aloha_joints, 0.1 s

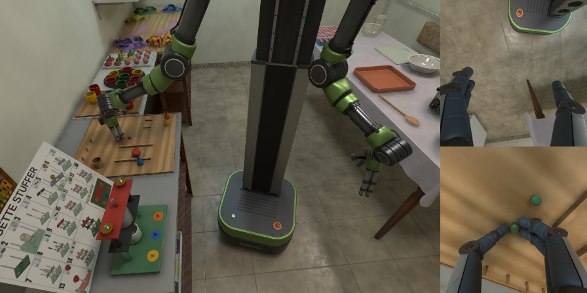R joints 72 19 48 -42 -47 -107, 186 -719 25, 0 0 -100, 52 85 0, 16, tips 0 -17 146, 12 16 147, -12 16 147. L joints 47 -18 90 -28 -100 -45, 170 389 24, 0 0 -100, -100 0 0, 126, tips 0 75 145, 12 -74 147, -12 -74 147. Torso joints 816. Base. Camera 896 3 809, -68 -19 -70, -26 97 -2
[0.815, -0.314, 1.569, -0.492, -1.754, -0.778, 1.00, 0.000, 0.075, 0.145, 0.012, -0.074, 0.147, -0.012, -0.074, 0.147, 1.256, 0.336, 0.837, -0.730, -0.821, -1.863, 0.13, 0.000, -0.017, 0.146, 0.012, 0.016, 0.147, -0.012, 0.016, 0.147, 0.816, 0.000, 0.000, 0.000]

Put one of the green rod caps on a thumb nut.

[0.815, -0.315, 1.570, -0.492, -1.754, -0.778, 1.00, 0.000, 0.075, 0.145, 0.012, -0.074, 0.147, -0.012, -0.074, 0.147, 1.256, 0.337, 0.834, -0.731, -0.820, -1.861, 0.06, 0.000, -0.012, 0.146, 0.012, 0.011, 0.147, -0.012, 0.010, 0.147, 0.816, 0.000, 0.000, 0.000]
